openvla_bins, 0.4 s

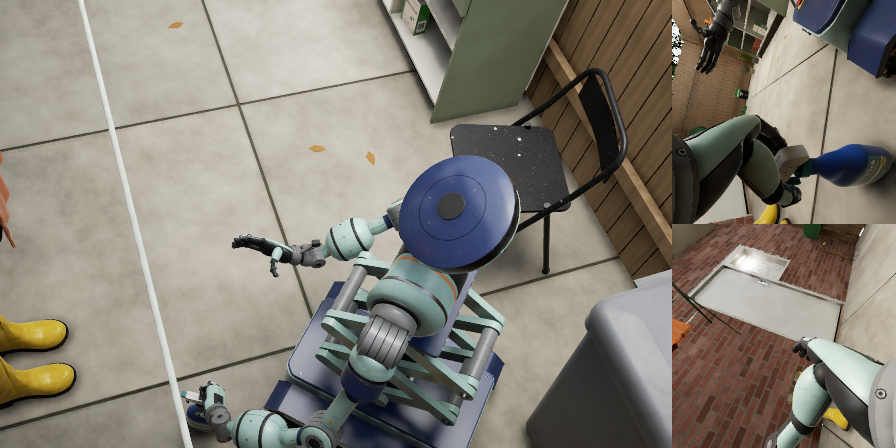R -251 108 2348, -59 42 -69, -75 -61 27, 96, tips 15 -36 106, 21 130 107, 4 131 108, -13 131 105. L -401 536 2346, -64 28 72, -22 83 -52, 45, tips 15 -13 125, 24 -72 126, 6 -72 125, -10 -40 66. Camera 2573, 10 -51 -85

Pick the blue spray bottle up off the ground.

128 128 128 128 128 128 255 128 128 128 128 128 128 128 128 128 128 128 128 128 128 128 128 128 128 97 128 123 128 128 128 128 128 126 128 128 128 128
